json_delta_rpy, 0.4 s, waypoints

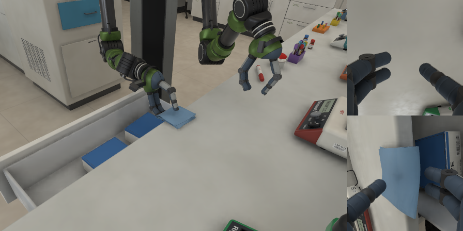R 652 31 171, 67 47 -57, -41 -41 -82, 49, tips 0 -33 145, 12 33 146, -12 33 146. L 673 283 274, 29 -8 -95, 70 69 16, 36, tips 0 27 146, 12 -26 146, -12 -26 147. Camera 1270 -49 616, -79 12 -60, 10 99 7

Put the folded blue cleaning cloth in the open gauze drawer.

{"right": {"position": {"x": 10.5, "y": 10.8, "z": 8.9}, "rotation": {"roll": 0.1, "pitch": 0.0, "yaw": 0.0}, "grip": 0.29, "thumb": {"thumb_x": 0.0, "thumb_y": 5.9, "thumb_z": 0.1}, "index": {"index_x": 0.0, "index_y": -6.9, "index_z": 0.1}, "middle": {"middle_x": 0.0, "middle_y": -5.6, "middle_z": 0.1}}, "left": {"position": {"x": 0.0, "y": -0.1, "z": 0.0}, "rotation": {"roll": -0.1, "pitch": 0.0, "yaw": 0.0}, "thumb": {"thumb_x": 0.0, "thumb_y": 0.6, "thumb_z": -0.1}, "index": {"index_x": 0.0, "index_y": 0.1, "index_z": -0.4}, "middle": {"middle_x": 0.0, "middle_y": -0.7, "middle_z": -0.2}}}
